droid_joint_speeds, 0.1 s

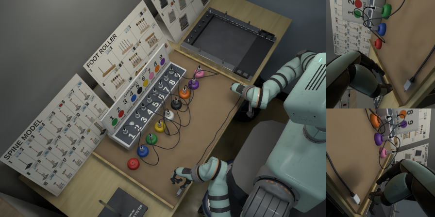R joints 19 48 -57 140 48 -149 113, 309 -248 80, 2 -52 -85, 100 -1 3, 12, tips 13 22 105, 13 57 106, 6 36 62. L joints -1 28 -37 138 16 -129 71, 311 251 78, 1 53 -85, -100 -4 -4, 12, tips 13 -22 104, 13 -57 106, 5 -36 62. Torso joints 277. Base. Camera 161 461 1273, 29 -34 -90, -83 -56 -5

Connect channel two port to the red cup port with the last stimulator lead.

[-0.13, -0.17, -0.15, -0.29, -0.20, -0.32, -0.04, 0.85, 0.000, 0.000, 0.000, 0.000, 0.000, 0.000, 0.000, 0.000, 0.000, 0.04, 0.01, -0.32, -0.30, -0.34, -0.08, -0.01, 0.85, 0.000, 0.000, 0.000, 0.000, 0.000, 0.000, 0.000, 0.000, 0.000, 0.000, 0.000, 0.000, 0.00]
